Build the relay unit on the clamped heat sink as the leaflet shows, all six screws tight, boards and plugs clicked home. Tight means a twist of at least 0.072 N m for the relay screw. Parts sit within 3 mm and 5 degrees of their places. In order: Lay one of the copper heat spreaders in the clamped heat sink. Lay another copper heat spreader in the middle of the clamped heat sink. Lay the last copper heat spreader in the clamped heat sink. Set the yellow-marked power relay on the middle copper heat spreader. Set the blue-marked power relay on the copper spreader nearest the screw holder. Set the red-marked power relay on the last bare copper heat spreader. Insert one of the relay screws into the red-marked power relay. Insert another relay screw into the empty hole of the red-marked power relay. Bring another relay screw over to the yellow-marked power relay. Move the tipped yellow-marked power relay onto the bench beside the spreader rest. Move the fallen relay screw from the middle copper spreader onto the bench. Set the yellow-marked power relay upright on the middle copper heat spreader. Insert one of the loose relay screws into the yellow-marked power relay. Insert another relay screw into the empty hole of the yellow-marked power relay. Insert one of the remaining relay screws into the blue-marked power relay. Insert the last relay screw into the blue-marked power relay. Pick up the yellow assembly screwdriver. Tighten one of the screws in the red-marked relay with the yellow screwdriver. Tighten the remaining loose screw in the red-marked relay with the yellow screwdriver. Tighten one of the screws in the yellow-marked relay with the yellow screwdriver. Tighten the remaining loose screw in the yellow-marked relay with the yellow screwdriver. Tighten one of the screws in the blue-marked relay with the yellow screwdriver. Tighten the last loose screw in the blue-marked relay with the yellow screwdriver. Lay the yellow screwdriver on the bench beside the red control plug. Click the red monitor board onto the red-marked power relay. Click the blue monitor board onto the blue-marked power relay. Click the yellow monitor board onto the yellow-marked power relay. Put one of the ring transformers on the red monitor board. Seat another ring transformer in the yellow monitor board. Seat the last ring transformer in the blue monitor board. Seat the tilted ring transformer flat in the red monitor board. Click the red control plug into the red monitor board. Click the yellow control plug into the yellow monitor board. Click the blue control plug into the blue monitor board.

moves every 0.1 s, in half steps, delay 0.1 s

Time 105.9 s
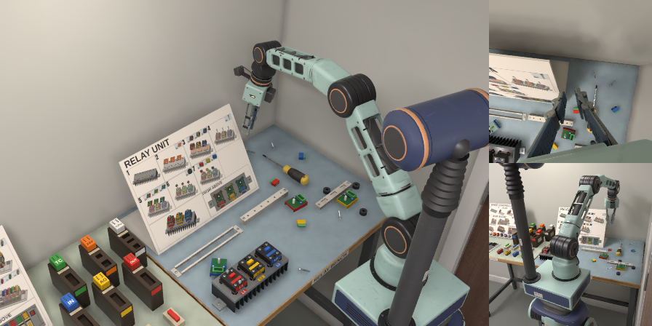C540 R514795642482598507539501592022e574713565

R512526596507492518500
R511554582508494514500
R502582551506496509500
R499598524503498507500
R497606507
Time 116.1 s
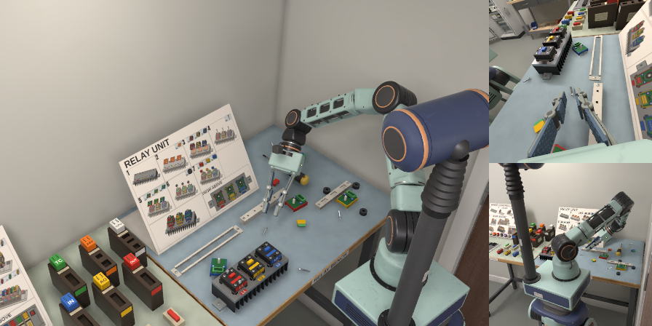C540 R532830582471564429407500537022e609733589

R485538471
R487536473
R492532480
R494522487
R497512493
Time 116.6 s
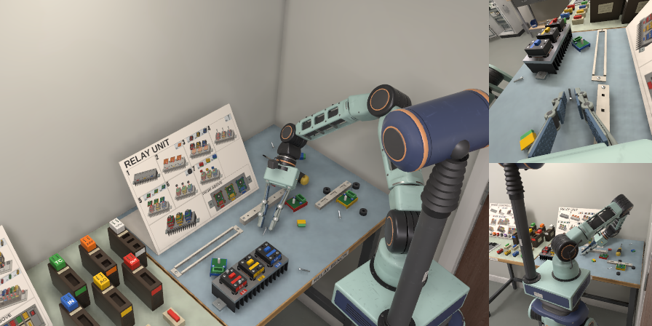C540 R529839576472564429407500536022e606737591

hold
hold
R499508496500500500490
R500506498502500500490
R500506500502500500490
R497504504502502500494
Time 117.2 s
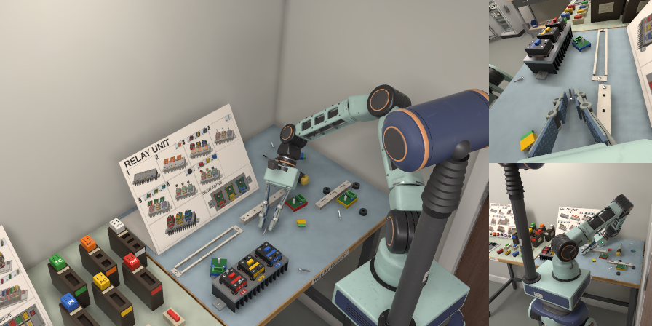C540 R529839575472564429407500536013e606737591

hold
R498504502
hold
hold
R494482499504506499500
